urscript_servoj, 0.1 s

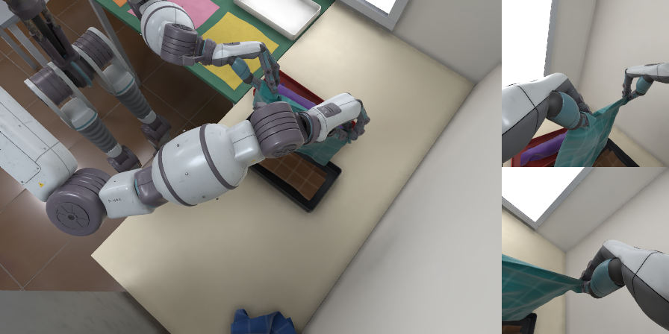R joints 58 7 -51 87 50 -52 -22, 736 257 310, 38 27 -88, 24 89 38, 0, tips 18 48 153, 29 61 154, 6 61 155. L joints -6 16 -15 141 -45 -74 97, 510 256 278, 81 -3 -59, -29 -89 -35, 0, tips 18 -48 154, 29 -60 154, 6 -62 156. Torso joints 569. Base. Camera 784 -165 1047, -21 27 -94, 78 63 0
servoj([1.0124, 0.1291, -0.8916, 1.5143, 0.8656, -0.9031, -0.3875]) # right
rq_move(255) # right
set_thumb([0.018, 0.048, 0.153]) # right
set_index([0.029, 0.061, 0.154]) # right
set_middle([0.006, 0.061, 0.155]) # right
servoj([-0.1052, 0.2715, -0.2637, 2.4540, -0.7906, -1.2841, 1.6856]) # left
rq_move(255) # left
set_thumb([0.018, -0.048, 0.154]) # left
set_index([0.029, -0.060, 0.154]) # left
set_middle([0.006, -0.062, 0.156]) # left
set_torso([0.569])
set_base([0.000, 0.000, 0.0000])

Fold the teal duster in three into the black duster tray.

servoj([1.0142, 0.1254, -0.8970, 1.5095, 0.8603, -0.9041, -0.3899]) # right
rq_move(254) # right
set_thumb([0.023, 0.069, 0.146]) # right
set_index([0.029, 0.048, 0.149]) # right
set_middle([0.007, 0.055, 0.151]) # right
servoj([-0.1150, 0.2746, -0.2593, 2.4527, -0.7909, -1.2774, 1.6911]) # left
set_thumb([0.024, -0.072, 0.146]) # left
set_index([0.029, -0.047, 0.149]) # left
set_middle([0.007, -0.054, 0.151]) # left
